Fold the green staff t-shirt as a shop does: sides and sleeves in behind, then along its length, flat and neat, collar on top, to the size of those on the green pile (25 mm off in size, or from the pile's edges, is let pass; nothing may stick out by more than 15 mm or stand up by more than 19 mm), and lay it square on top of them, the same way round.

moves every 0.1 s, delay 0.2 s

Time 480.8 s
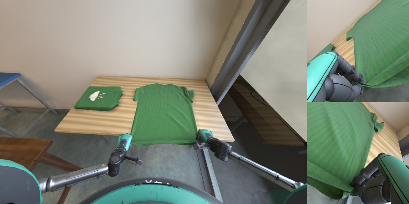C546 R573661323501599514505486599000t510544623i522548625m502553628r488546622l472549610e617575232 L466661318502594534495534406000t514460624i522449626m505449627r488453621l472451609e394585247 E503546

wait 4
Rt510537478i496478488m504483491r500501500
Rt507521490i498492496m503493495r499509501l499506501
Rt505493500i499512501m501510498r498523502l498519501
Rt505476502i500524501m502515498r500521500l498524500
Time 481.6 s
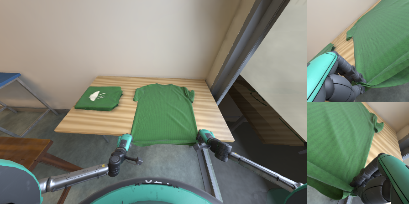C546 R573661323500599514505486599000t510544623i522548625m501553628r487547622l472550610e617575232 L466661318502594534495534406000t514460624i522449626m505449627r488453621l472451609e394585247 E503546

Rt506473502i499522500m502515498l501516499
Rt503479501i500517499m501513499r501509498l501507499
Rt500493500i500506500m501506500l502504499
Rt499500500m500502500
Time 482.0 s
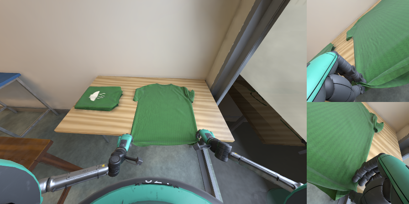C546 R573661323500599514505486599032t515523625i521570626m504569626r487569622l471572610e617575232 L466661318502594534495534406000t514460624i522449626m505449627r488453621l472451609e394585247 E503546

Rt499502500i500499500
hold
hold
hold
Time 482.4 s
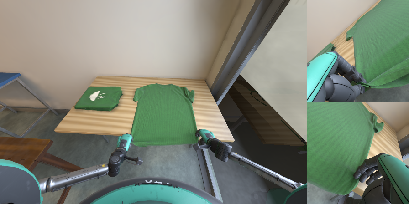C546 R573661323500599514505486599038t515520624i521573626m504573625r487574621l473575609e617575232 L466661318502594534495534406000t514460624i522449626m505449627r488453621l472451609e394585247 E503546

hold
hold
hold
hold
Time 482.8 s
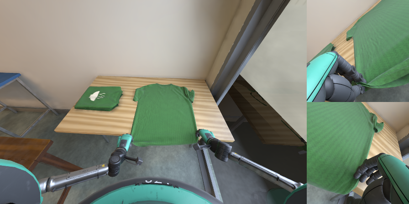C546 R573661323500599514505486599037t515521624i521573625m504573625r487574621l473575609e617575232 L466661318502594534495534406000t514460624i522449626m505449627r488453621l472451609e394585247 E503546

hold
hold
hold
hold
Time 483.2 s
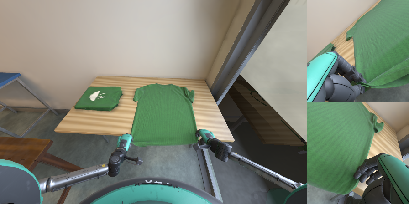C546 R573661323500599514505486599037t515521624i521573625m504573625r487574621l473575609e617575232 L466661318502594534495534406000t514460624i522449626m505449627r488453621l472451609e394585247 E503546

hold
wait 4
R500492499
R500485498501500500500
R501479497503500500500
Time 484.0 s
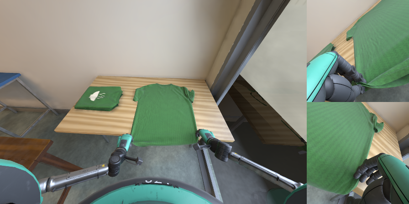C546 R573660322500599514505486599037t515521624i521573625m504573625r487574621l473575609e617574232 L466661318502594534495534406000t514460624i522449626m505449627r488453621l472451609e394585247 E503546

R502478496504500500500
R503477494505500499500
R503479491506500499500
R504480488508500500500
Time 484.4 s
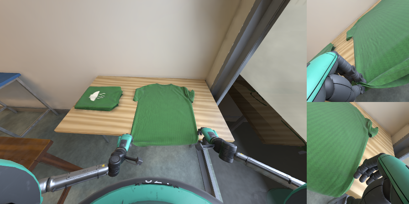C546 R574651321501598519504481598037t515521624i521573625m504573625r487574621l473575609e621568229 L466661318502594534495534406000t514460624i522449626m505449627r488453621l472451609e394585247 E503546

R505481487510500500500e509478492
R505484485511500500500
R505487485510500499500
R505491486509500499500
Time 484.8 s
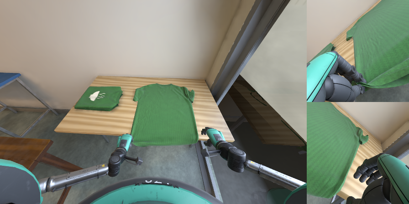C546 R576644316501595532504468595037t515521624i521573625m504573625r487574621l473575609e624560226 L466661318502594534495534406000t514460624i522449626m505449627r488453621l472451609e394585247 E503546

R505494488508500500500
R502497493506500500500
R501499497
hold
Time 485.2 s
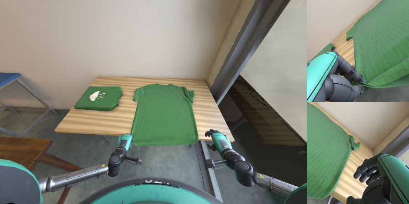C546 R577641312502591542504458591037t515521624i521573625m504573625r487574621l473575609e626555224 L466661318502594534495534406000t514460624i522449626m505449627r488453621l472451609e394585247 E503546

hold
R499501503497497500500t500498500i500502500m500502500r500502500l500502500
R499501507496493500500
R499501509495490500500
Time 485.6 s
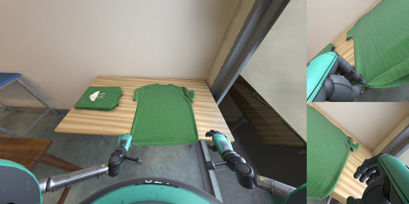C546 R577641312502591542503458591038t515520624i521573625m504574625r487574621l473576609e626555224 L466661318502594534495534406000t514460624i522449626m505449627r488453621l472451609e394585247 E503546

R498502510494489500500
R498502511493488500500
R498502512493487499500
R498503512493485498500
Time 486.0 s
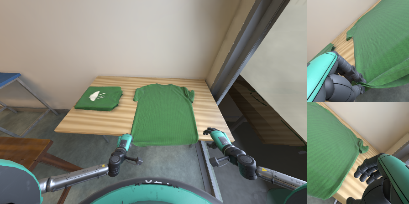C546 R576642316496594534489466593041t515519624i521575625m504575625r487576621l473577609e627553227 L466661318502594534495534406000t514460624i522449626m505449627r488453621l472451609e394585247 E503546

R497503512493484499500
R498503511493484499500
R498503511493484498500
R498503509495485498500
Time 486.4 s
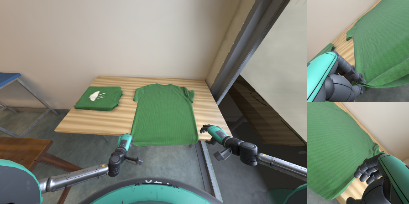C546 R575643320492597523468476592041t515519624i521575625m504575625r487576621l473577609e627552231 L466661318502594534495534406000t514460624i522449626m505449627r488453621l472451609e394585247 E503546

R499502508496488498500
R499502505497489498500
R498501505497490499500e499495517
R499502504497490499500
